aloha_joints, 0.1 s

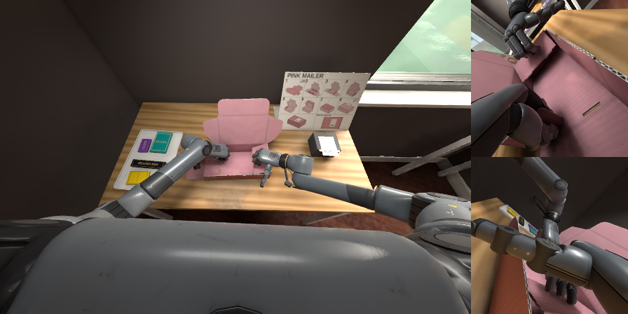R joints 24 55 -76 94 11 16 25, 459 -79 862, 25 41 -88, 30 83 47, 10, tips 123 7 48, 23 33 98, 6 35 94, -12 32 90. L joints 10 28 -37 93 52 -51 -56, 495 90 820, 20 1 -98, -17 98 -2, 0, tips 18 -40 123, 24 -53 124, 6 -52 123, -13 -50 120. Torso joints 805. Base. Head 3 61. Camera 110 3 1541, 48 2 -88, 4 -100 0
[0.180, 0.485, -0.649, 1.627, 0.899, -0.889, -0.973, 0.00, 0.018, -0.040, 0.123, 0.024, -0.053, 0.124, 0.006, -0.052, 0.123, -0.013, -0.050, 0.120, 0.412, 0.968, -1.321, 1.636, 0.187, 0.283, 0.435, 0.11, 0.123, 0.007, 0.048, 0.023, 0.033, 0.098, 0.006, 0.035, 0.094, -0.012, 0.032, 0.090, 0.805, 0.000, 0.000, 0.000, 0.044, 1.070]

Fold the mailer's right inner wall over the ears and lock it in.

[0.190, 0.471, -0.663, 1.567, 0.912, -0.876, -0.999, 0.00, 0.021, -0.068, 0.109, 0.023, -0.036, 0.116, 0.006, -0.047, 0.120, -0.013, -0.047, 0.119, 0.631, 0.955, -1.549, 1.488, 0.159, 0.482, 0.555, 0.08, 0.123, 0.007, 0.048, 0.023, 0.027, 0.089, 0.006, 0.034, 0.094, -0.012, 0.032, 0.089, 0.803, 0.000, 0.000, -0.001, 0.044, 1.070]
